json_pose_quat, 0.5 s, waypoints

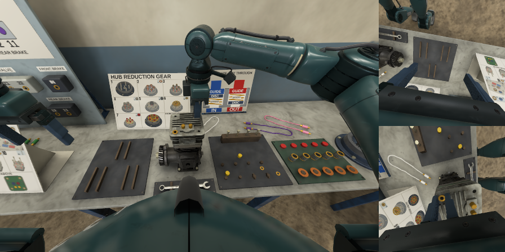R 449 -27 1039, 0 0 -100, -100 -6 0, 16. L 301 356 1079, 0 0 -100, 0 100 0, 110. Base. Head 0 46. Camera 110 0 1322, 70 0 -72, 0 -100 0
{"right": {"position": [0.449, -0.027, 1.039], "rotation": [0.001, 0.729, -0.685, 0.001], "gripper": 0.016}, "left": {"position": [0.301, 0.356, 1.079], "rotation": [0.000, 0.000, -1.000, 0.001], "gripper": 0.110}, "base": [0.000, 0.000, 0.000], "head": [-0.002, 0.800]}

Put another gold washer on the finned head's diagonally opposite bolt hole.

{"right": {"gripper": 0.031}, "left": {"rotation": [0.003, 0.003, -1.000, -0.001]}, "head": [-0.003, 0.798]}
